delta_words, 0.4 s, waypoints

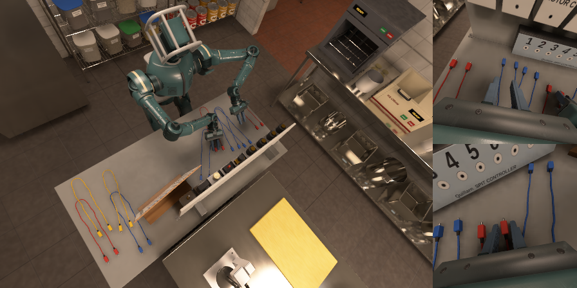R 234 1251 526, 26 68 -68, -94 1 -35, 24. L 394 1152 693, 46 68 -57, -78 0 -63, 24. Base. Camera 1267, 17 90 40, 98 -19 0

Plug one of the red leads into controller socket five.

R left 1 up 1 close 24 L up 1 tipaway 0 B500500500
